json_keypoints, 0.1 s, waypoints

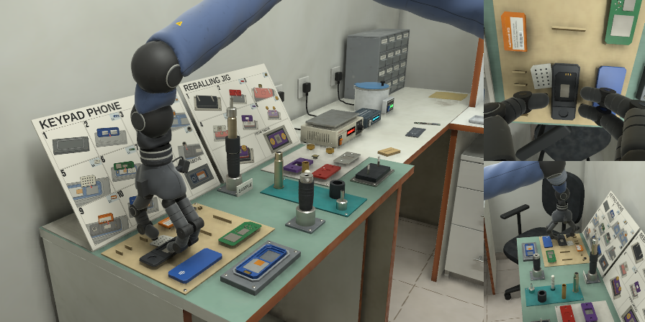R 777 -21 28, 0 -1 -100, -98 19 0, 46, tips 0 -35 159, 15 33 161, -15 33 161. Camera 268 654 508, 41 -84 -35, -90 -43 -3
{"arm": {"points": [777.7, -19.7, 148.3, 809.4, -27.4, 28.2, 744.8, -14.7, 28.4], "thumb": [0.0, -35.0, 158.5], "index": [15.2, 33.4, 160.6], "middle": [-15.2, 33.4, 160.6]}}

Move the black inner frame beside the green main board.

{"arm": {"points": [777.9, -19.9, 133.9, 809.7, -27.1, 13.8, 745.3, -14.0, 13.9], "thumb": [0.0, -35.1, 158.5], "index": [15.2, 33.4, 160.5], "middle": [-15.2, 33.5, 160.5]}}
